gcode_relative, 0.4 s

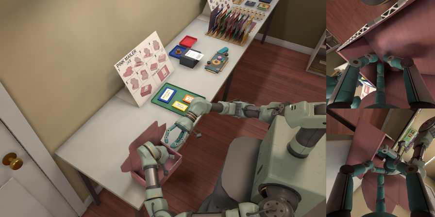R 487 -50 101, 27 89 -38, 11 36 93, 36, tips 0 -27 147, 22 12 146, -22 13 147. L 499 -12 28, -15 -51 -85, 24 81 -53, 15, tips 0 15 147, 13 -8 147, -13 -8 147. Base. Camera 270 568 1105, 26 -61 -75, -92 -39 0

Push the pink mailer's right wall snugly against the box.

T1 G91 G1 X0.1 Y-6.1 Z-15.2 A0.0 B0.1 C0.5 S34.7
T2 G91 G1 X-0.4 Y-2.0 Z-0.1 A0.0 B0.0 C0.0 S14.8
